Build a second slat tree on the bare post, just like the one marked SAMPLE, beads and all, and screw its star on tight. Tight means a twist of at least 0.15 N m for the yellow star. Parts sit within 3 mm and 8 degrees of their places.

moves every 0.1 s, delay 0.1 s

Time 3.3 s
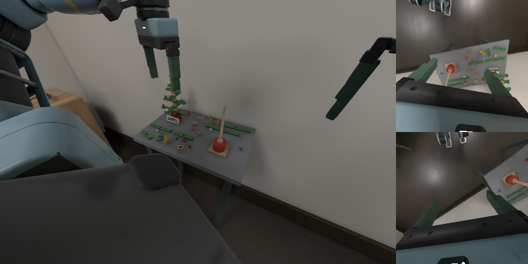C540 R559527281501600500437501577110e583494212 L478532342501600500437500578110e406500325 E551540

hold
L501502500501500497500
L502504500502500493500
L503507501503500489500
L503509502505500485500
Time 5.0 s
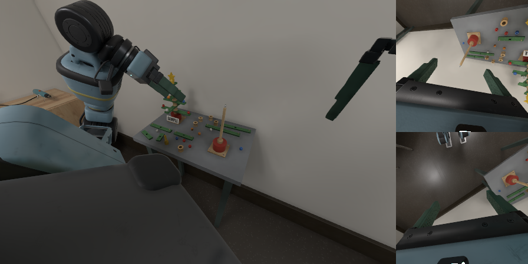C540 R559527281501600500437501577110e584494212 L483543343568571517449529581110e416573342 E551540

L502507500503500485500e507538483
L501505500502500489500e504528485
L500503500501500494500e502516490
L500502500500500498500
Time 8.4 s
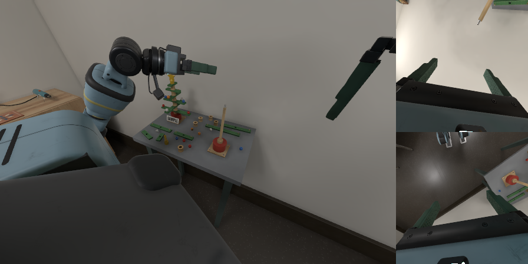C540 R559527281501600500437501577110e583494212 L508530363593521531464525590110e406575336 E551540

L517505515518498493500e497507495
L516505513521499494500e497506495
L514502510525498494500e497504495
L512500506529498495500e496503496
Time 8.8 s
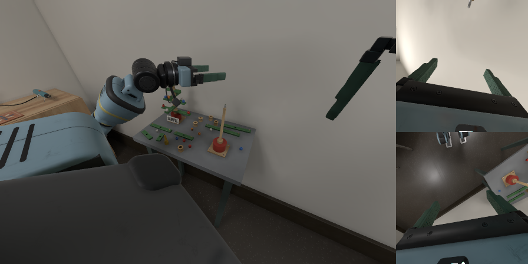C540 R559527281501600500437501577110e583494212 L516532370593498537463497593110e405578333 E551540

L511497500534499497500e497500498
L511495494539499499500e498497500
L510493487543499500500e497496500
L509493481544500501500e497493501
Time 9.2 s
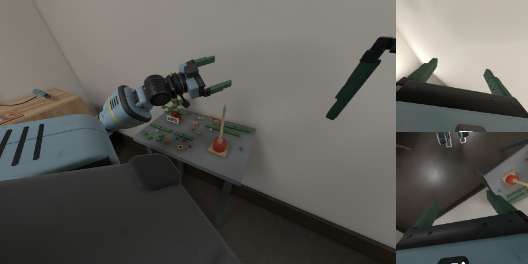C540 R559527281501600500437501577110e583494212 L521530368592479532461453579110e404577333 E551540

L509495476545500501500e498490503
L510499471546501502500
L510504466548503504500
L509510465547504504500
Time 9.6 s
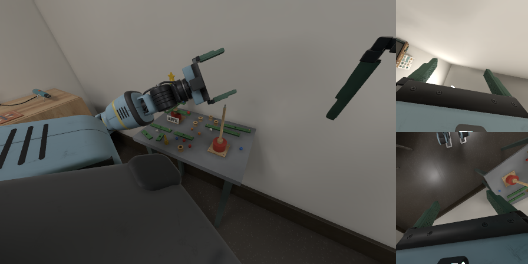C540 R559527281501600500437501577110e583494212 L525529357593466511464411530110e403573334 E551540

L508517464546506503500
L506523463545507504500
L503530464543508504500
L501536466541511504500
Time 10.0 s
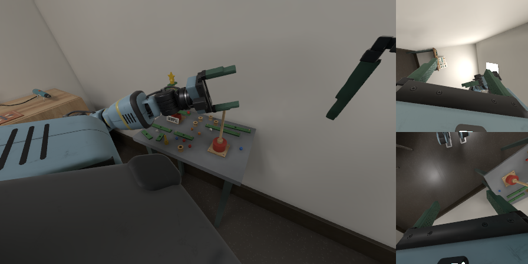C540 R559527281501600500437501577110e583494212 L528537341595475481470411467110e402569336 E551540

L498540470539512505500
L495543474538512506500
L491545477535514506500e500488503
L488546482532515506500e502492503
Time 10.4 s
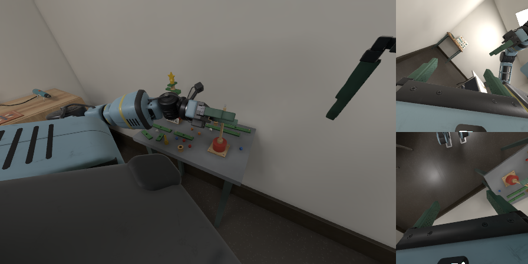C540 R559527281501600500437501577110e583494212 L527556328590502456465441427110e402563337 E551540

L486545487530514506500e502490503
L484544491528514506500e500491502
L482541494526515507500e502490503
L481538497523514507500e502489503
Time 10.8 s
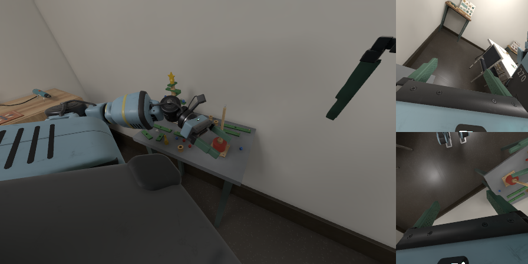C540 R559527281501600500437501577110e583494212 L520576322577532445451474417110e402560338 E551540

L481534500520513506500e501491502
L482531502517512506500e502493502
L483526504515511506500e501493502
L484522504513510506500e501493502
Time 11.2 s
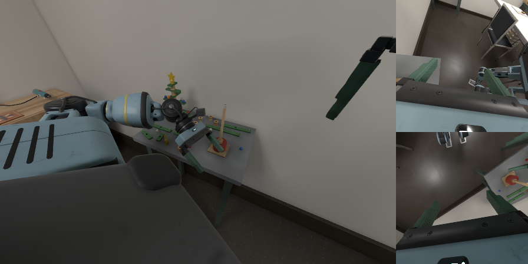C540 R559527281501600500437501577110e583494212 L512591323562556444437493423110e403557339 E551540

L486519503511508505500
L488514503508506504500
L491510503506505503500
L494506503504503502500
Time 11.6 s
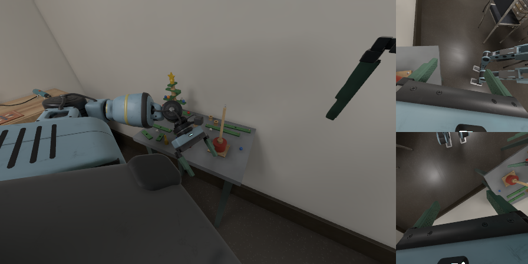C540 R559527281501600500437501577110e583494212 L506599325550568447428500431110e403554339 E551540

L497503501502502501500e500501500
hold
L500500500
hold
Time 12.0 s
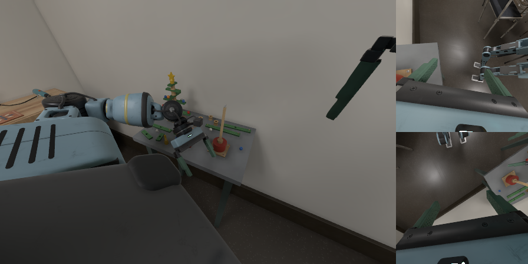C540 R559527281501600500437501577110e583494212 L505599325549570448427500432110e403554339 E551540

hold
B501500502
B503502509
B508504521
B513507534
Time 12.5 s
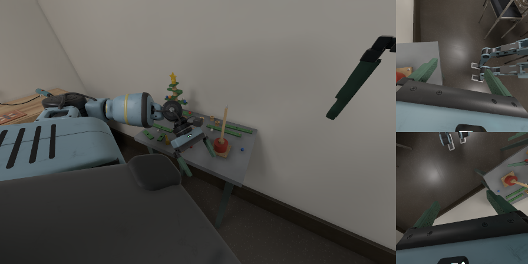C540 R559527281501600500437501577110e583494211 L505599325549570448427500432110e404554340 E551540

B516510545
B519512555
B523513563
B525515569
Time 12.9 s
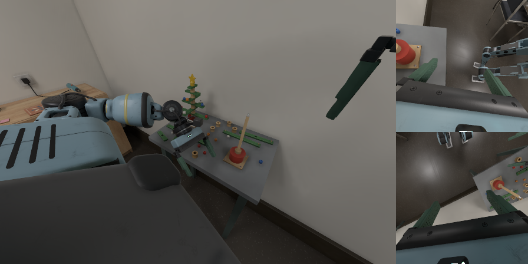C540 R558527281501600500437501577110e583494208 L505599325549570448427500432110e406554340 E551540

B526516572
B526516574
B526516574
B525516572
